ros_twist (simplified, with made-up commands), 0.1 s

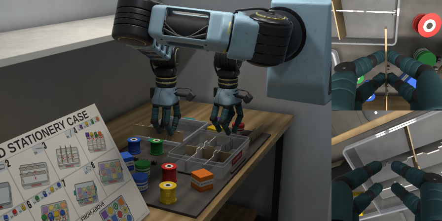R 312 -81 102, 0 0 -100, 25 97 0, 11, tips 19 -14 131, 19 13 131, -19 14 131, -19 -14 131. L 425 88 126, 1 0 -100, -13 99 0, 0, tips 19 5 130, 19 -8 130, -19 -7 130, -19 6 130. Base. Camera -291 1129 580, 54 -79 -30, -83 -56 -1

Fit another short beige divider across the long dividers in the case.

right_twist: {linear: {x: -0.006, y: -0.119, z: 0.009}, angular: {x: 0.01, y: 0.00, z: -0.72}}
right_gripper: {position: 0.011}
right_thumb: {thumb_x: 0.000, thumb_y: 0.000, thumb_z: 0.000}
right_index: {index_x: 0.000, index_y: 0.000, index_z: 0.000}
right_middle: {middle_x: 0.000, middle_y: 0.000, middle_z: 0.000}
right_ring: {ring_x: 0.000, ring_y: 0.000, ring_z: 0.000}
left_twist: {linear: {x: -0.211, y: -0.095, z: -0.013}, angular: {x: -0.01, y: -0.03, z: -0.04}}
left_gripper: {position: 0.000}
left_thumb: {thumb_x: 0.000, thumb_y: 0.000, thumb_z: 0.000}
left_index: {index_x: 0.000, index_y: 0.000, index_z: 0.000}
left_middle: {middle_x: 0.000, middle_y: 0.000, middle_z: 0.000}
left_ring: {ring_x: 0.000, ring_y: 0.000, ring_z: 0.000}
cmd_vel: {linear: {x: 0.000, y: 0.000}, angular: {z: 0.00}}
